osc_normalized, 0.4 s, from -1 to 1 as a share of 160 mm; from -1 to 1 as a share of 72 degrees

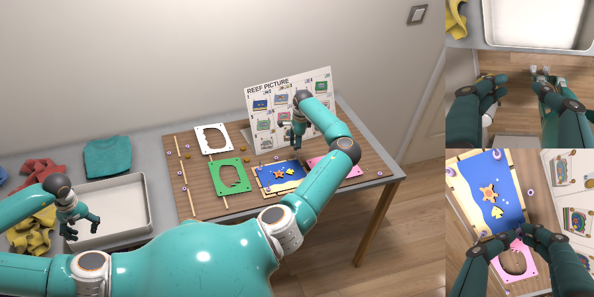R 522 -513 135, 5 0 -100, 97 -26 4, 6, tips 0 -13 145, 12 10 147, -12 11 146. L 305 308 185, 0 0 -100, 0 -100 0, 38, tips 0 28 145, 12 -27 147, -12 -27 147. Base. Camera -429 10 1174, 69 -16 -71, -26 -96 -4

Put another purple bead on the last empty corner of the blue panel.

[-0.006, -0.056, -0.026, 0.000, 0.000, 0.000, 1.00, 0.000, 0.000, 0.000, 0.000, 0.000, 0.000, 0.000, 0.000, 0.000, 0.000, 0.000, 0.000, 0.000, 0.000, 0.000, 0.39, 0.000, 0.000, 0.000, 0.000, 0.000, 0.000, 0.000, 0.000, 0.000, 0.000, 0.000, 0.000]
